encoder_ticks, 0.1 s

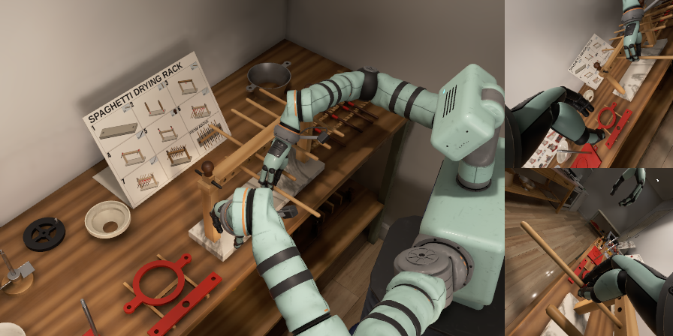R joints 86 38 -53 100 109 -75 21, 472 57 247, 2 11 -99, 22 97 11, 5, tips 12 33 105, 17 51 107, 3 50 107. L joints 79 104 -39 109 140 -89 31, 440 331 386, 0 0 -100, -87 50 0, 35, tips 12 -16 105, 18 -63 105, 4 -63 105. Torso joints 224. Base. Camera 115 905 1250, 30 -63 -72, -90 -44 1
3027,2485,1444,3182,3285,1193,2285,5,12,33,105,17,51,107,3,50,107,2949,3229,1607,3291,3642,1033,2402,35,12,-16,105,18,-63,105,4,-63,105,224,0,0,2048

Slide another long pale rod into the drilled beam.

3025,2474,1456,3099,3316,1180,2207,0,12,42,102,17,47,106,3,47,106,2949,3229,1607,3291,3642,1033,2401,34,12,-15,104,18,-63,106,3,-63,106,224,0,0,2048
